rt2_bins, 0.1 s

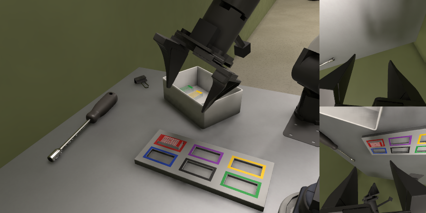R 239 -82 111, 31 49 -81, -94 4 -33, 75. L 322 302 106, 53 1 -85, 37 90 24, 75. Camera 37 243 338, 53 -65 -55, -80 -60 -6

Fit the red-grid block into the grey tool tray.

1 128 128 128 128 128 128 1 128 128 128 128 128 128 0
